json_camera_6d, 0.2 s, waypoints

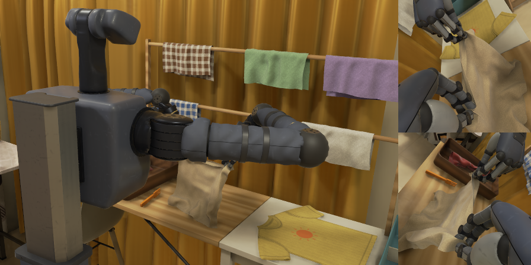R 106 111 1339, -4 96 28, -76 -21 62, 0, tips 16 45 122, 24 57 125, 5 55 125, -10 43 56, -22 42 51. L -55 76 1442, -3 96 28, -95 -11 29, 0, tips 16 -45 122, 24 -56 125, 6 -56 124, -10 -43 56, -22 -42 51. Base. Camera 680, 4 -96 -28
{"right": {"position": [0.106, 0.111, 1.339], "rotation": [-0.652, 0.183, -0.736, -0.757, -0.212, 0.618], "gripper": 0.000, "thumb": [0.016, 0.045, 0.122], "index": [0.024, 0.057, 0.125], "middle": [0.005, 0.055, 0.125], "ring": [-0.010, 0.043, 0.056], "little": [-0.022, 0.042, 0.051]}, "left": {"position": [-0.055, 0.076, 1.442], "rotation": [-0.310, 0.256, -0.916, -0.950, -0.115, 0.289], "gripper": 0.000, "thumb": [0.016, -0.045, 0.122], "index": [0.024, -0.056, 0.125], "middle": [0.006, -0.056, 0.124], "ring": [-0.010, -0.043, 0.056], "little": [-0.022, -0.042, 0.051]}, "base": [0.000, 0.000, 0.000]}

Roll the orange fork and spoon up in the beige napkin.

{"right": {"position": [0.118, 0.126, 1.359], "rotation": [-0.659, 0.185, -0.729, -0.752, -0.207, 0.626], "gripper": 0.000, "thumb": [0.017, 0.059, 0.116], "index": [0.022, 0.047, 0.121], "middle": [0.005, 0.046, 0.120], "ring": [-0.010, 0.043, 0.055], "little": [-0.022, 0.042, 0.051]}, "left": {"position": [-0.046, 0.090, 1.464], "rotation": [-0.277, 0.277, -0.920, -0.960, -0.114, 0.255], "gripper": 0.000, "thumb": [0.017, -0.059, 0.116], "index": [0.022, -0.047, 0.121], "middle": [0.005, -0.047, 0.120], "ring": [-0.010, -0.043, 0.056], "little": [-0.022, -0.042, 0.051]}, "base": [0.000, 0.000, 0.000]}
